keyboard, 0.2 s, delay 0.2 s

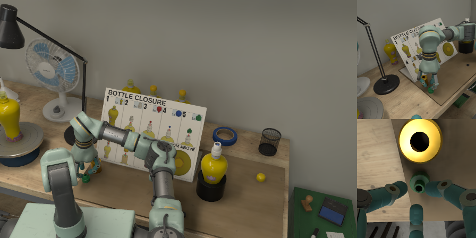R -306 956 941, -11 99 7, 56 12 -82, 26, tips 0 -21 147, 18 10 146, -19 11 146. L -544 662 771, 78 8 62, 60 -32 -73, 142, tips 0 82 147, 71 -41 147, -71 -41 147. Base. Camera 1016, 3 59 81, 100 -6 0

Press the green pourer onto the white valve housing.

R> f7 x5 thumb 0 5 -1 index -3 -1 0 middle 3 -2 -1
